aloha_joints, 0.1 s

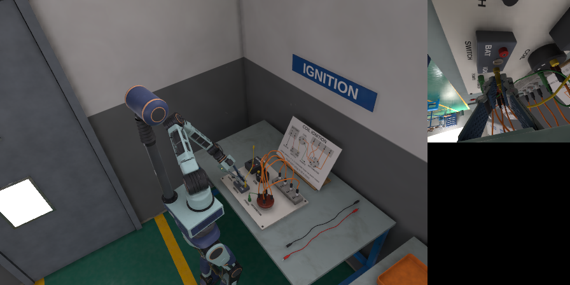R joints -75 61 -36 117 -14 37 137, 379 78 86, 20 -71 -67, 97 24 3, 12. Torso joints 444. Base. Camera -394 -944 1518, 39 66 -65, 78 -60 -14
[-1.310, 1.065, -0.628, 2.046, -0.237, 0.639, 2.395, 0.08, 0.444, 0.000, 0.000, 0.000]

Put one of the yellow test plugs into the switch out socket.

[-1.306, 1.085, -0.622, 2.038, -0.231, 0.629, 2.400, 0.00, 0.443, 0.000, 0.000, 0.000]
